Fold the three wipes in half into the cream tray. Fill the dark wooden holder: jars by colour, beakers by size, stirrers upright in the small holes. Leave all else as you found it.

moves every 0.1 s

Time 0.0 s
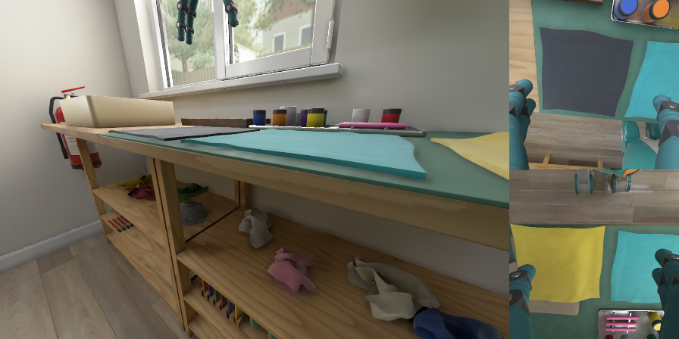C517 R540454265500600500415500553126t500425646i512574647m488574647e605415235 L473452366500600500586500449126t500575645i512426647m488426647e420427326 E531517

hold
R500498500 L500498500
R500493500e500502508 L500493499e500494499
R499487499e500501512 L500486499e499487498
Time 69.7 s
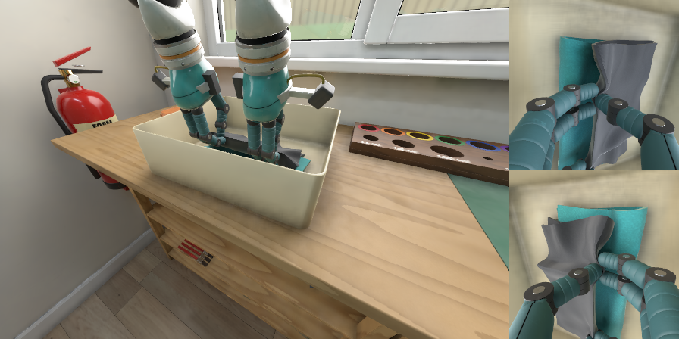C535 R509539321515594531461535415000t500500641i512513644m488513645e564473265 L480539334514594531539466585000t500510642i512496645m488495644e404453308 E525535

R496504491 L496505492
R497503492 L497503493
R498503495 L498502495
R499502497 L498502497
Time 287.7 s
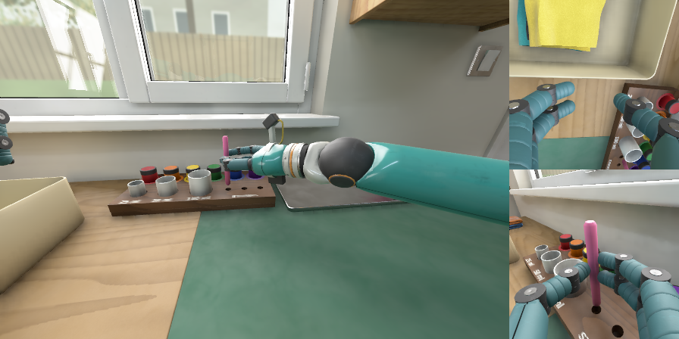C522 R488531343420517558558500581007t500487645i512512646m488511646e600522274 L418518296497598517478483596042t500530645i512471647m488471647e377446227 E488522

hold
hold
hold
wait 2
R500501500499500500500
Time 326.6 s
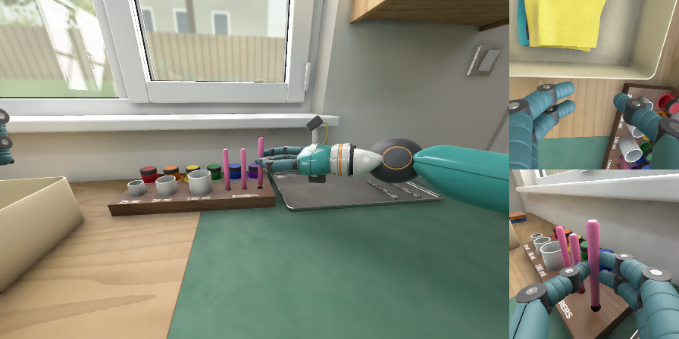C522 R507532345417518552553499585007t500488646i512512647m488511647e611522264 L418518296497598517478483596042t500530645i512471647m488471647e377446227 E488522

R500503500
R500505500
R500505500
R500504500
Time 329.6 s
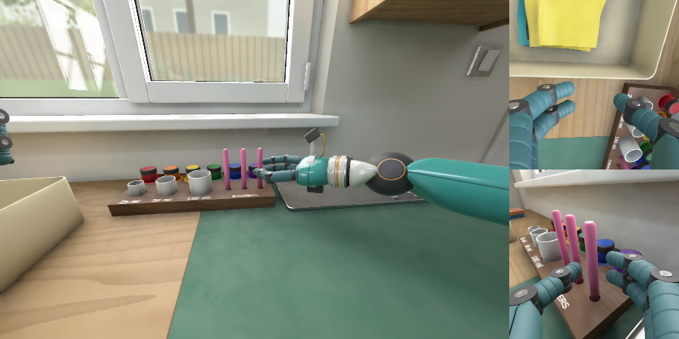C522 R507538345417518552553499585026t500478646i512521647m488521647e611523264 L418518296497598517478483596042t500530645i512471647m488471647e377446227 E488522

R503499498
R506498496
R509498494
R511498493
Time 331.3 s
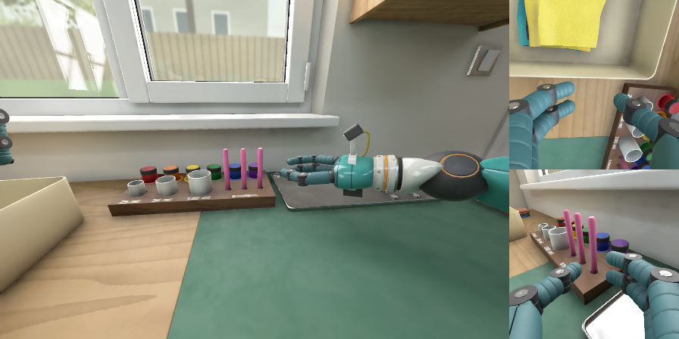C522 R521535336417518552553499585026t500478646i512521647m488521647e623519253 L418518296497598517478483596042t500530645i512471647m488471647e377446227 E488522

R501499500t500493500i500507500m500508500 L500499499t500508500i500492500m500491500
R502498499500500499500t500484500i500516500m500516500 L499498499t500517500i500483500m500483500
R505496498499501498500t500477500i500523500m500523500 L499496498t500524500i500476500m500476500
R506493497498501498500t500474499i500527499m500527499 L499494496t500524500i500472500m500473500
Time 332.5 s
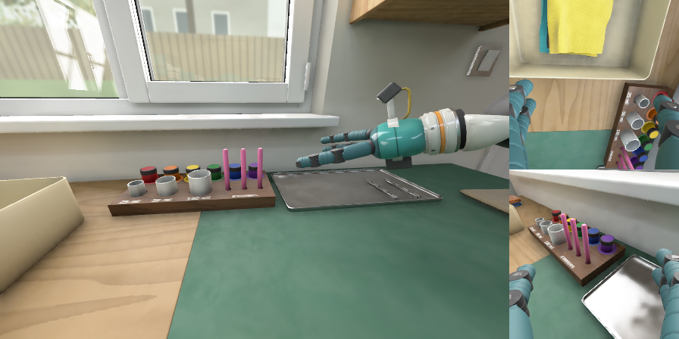C522 R534523331424535555558500581126t500425646i512574647m488574646e633505249 L415506289497598517478482596126t500575645i512426646m488426647e374443218 E488522

R514486494496502496500 L497488492
R514486494496502496500 L496488492
R513486495497502496500 L497487492
R513486495497501496500 L497487492
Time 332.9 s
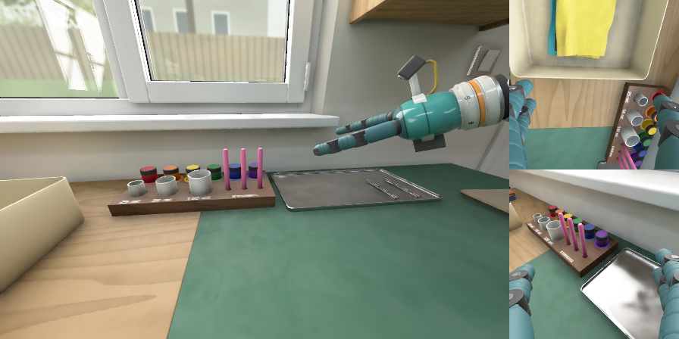C522 R540517329428542555561501579126t500424646i512574647m488574647e637496247 L414501285497598517478482596126t500576645i512426646m488426647e374441214 E488522

R514486495497502496500 L497488492
R514486495497502495500 L497488492
R513488495496502496500 L497488493
R511489496497501497500 L497489494
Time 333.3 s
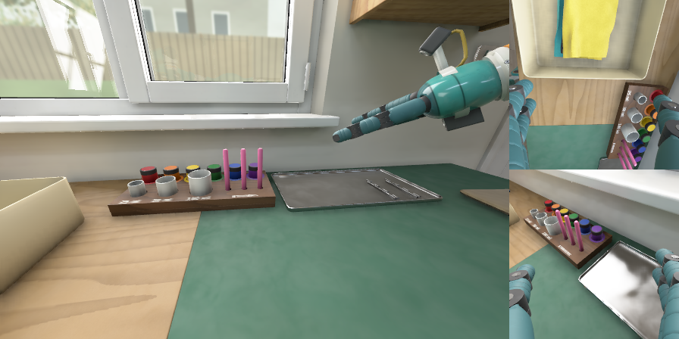C522 R546511327432549555563501578126t500424646i512574647m488574647e641484245 L413495282497598517479482596126t500576645i512426646m488426647e373441210 E488522

R509491496498501497500 L497492495
R508492497498501497500 L498494496
R505495498 L499495497
R503497499
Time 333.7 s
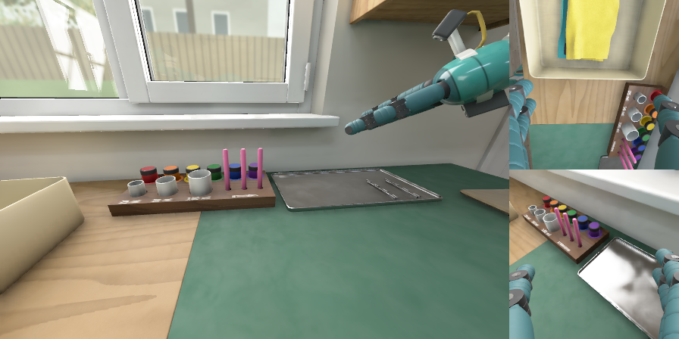C522 R549508325434553554564500577126t500425646i512574647m488574647e642478243 L412493280497598517478482596126t500576645i512426646m488426647e373440208 E488522

R502499500 L500499500
hold
hold
hold
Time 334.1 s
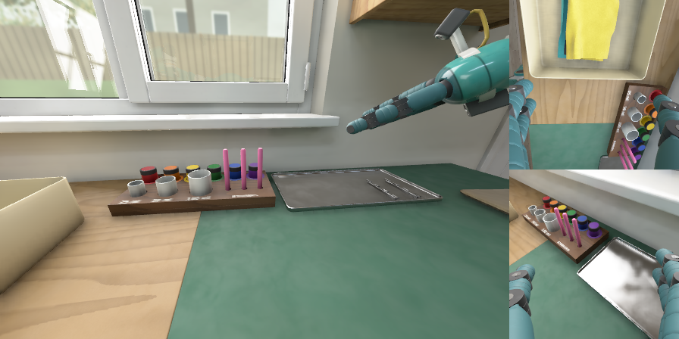C522 R549508325434553554564500577126t500425646i512574647m488574647e642477243 L412493280497598517478483596126t500576645i512426646m488426647e373440208 E488522

hold
hold
hold
hold
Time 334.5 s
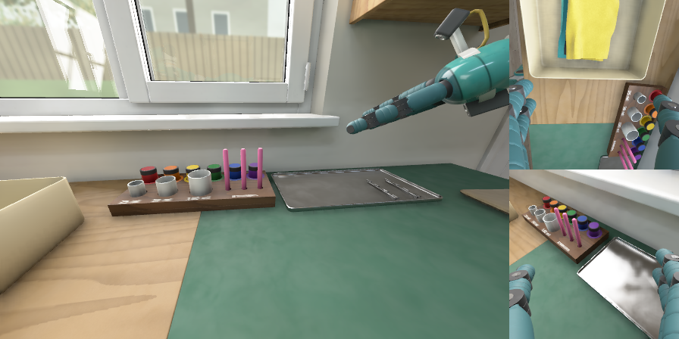C522 R549508325434553554564500577126t500425646i512574647m488574647e642477243 L412493280497598517478483596126t500576645i512426646m488426647e373440208 E488522

hold
hold
hold
hold
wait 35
done
